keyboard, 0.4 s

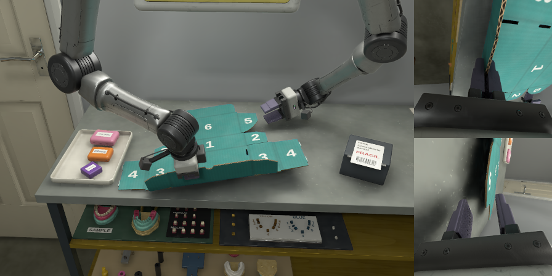R 200 645 1086, -91 35 -24, -30 -93 -19, 38. L -43 631 760, 14 95 28, -8 -27 96, 3. Base. Camera 704, 0 57 83, 100 0 0

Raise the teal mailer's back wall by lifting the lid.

R> a6 r1 w1 k4 l1 x8 L> x2
